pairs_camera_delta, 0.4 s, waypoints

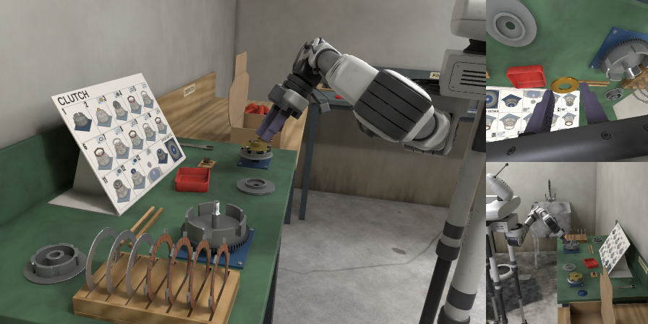R 51 -68 969, -57 80 15, 25 35 -90, 37. Base. Camera 424, 6 -94 -35

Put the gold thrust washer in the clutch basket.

position x=-47 y=+57 z=-154 rotation rx=+0.5 ry=-15.1 rz=-5.2 grip=-5
